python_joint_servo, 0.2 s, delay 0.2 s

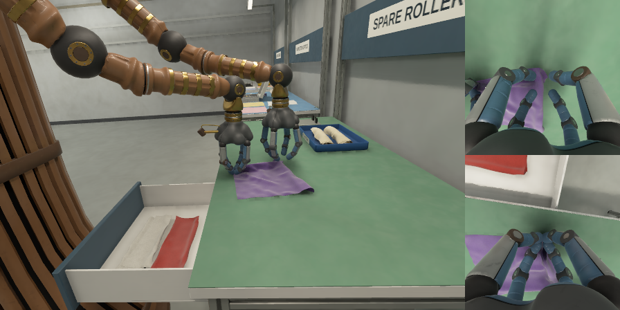R joints -46 32 14 47 -6 -82 -19, 589 183 839, -5 -1 -100, 59 81 -4, 4, tips 0 -12 177, 11 0 176, 2 12 177, -12 -2 177. L joints 26 41 -60 51 36 -77 -102, 764 254 864, 0 0 -100, 49 87 0, 43, tips 0 32 179, 32 0 179, 0 -31 179, -32 0 179. Torso joints 620. Base. Camera 660 -610 1186, -9 93 -34, 100 7 -7
right.servo_j([-0.795, 0.565, 0.236, 0.827, -0.102, -1.425, -0.330])
right.gripper.move(0.004)
right.move_thumb(0.000, -0.012, 0.177)
right.move_index(0.011, 0.000, 0.176)
right.move_middle(0.002, 0.012, 0.177)
right.move_ring(-0.012, -0.002, 0.177)
left.servo_j([0.458, 0.717, -1.044, 0.884, 0.621, -1.342, -1.783])
left.gripper.move(0.043)
left.move_thumb(0.000, 0.032, 0.179)
left.move_index(0.032, 0.000, 0.179)
left.move_middle(0.000, -0.031, 0.179)
left.move_ring(-0.032, 0.000, 0.179)
torso.move(0.620)
base.move(0.000, 0.000, 0.000)

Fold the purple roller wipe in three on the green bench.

right.servo_j([-0.796, 0.563, 0.236, 0.834, -0.101, -1.428, -0.330])
right.gripper.move(0.024)
right.move_thumb(0.000, -0.021, 0.179)
right.move_index(0.021, 0.000, 0.179)
right.move_middle(0.000, 0.022, 0.179)
right.move_ring(-0.021, 0.000, 0.179)
left.servo_j([0.469, 0.717, -1.041, 0.917, 0.609, -1.372, -1.744])
left.gripper.move(0.045)
left.move_thumb(0.000, 0.033, 0.179)
left.move_ring(-0.032, 0.001, 0.179)
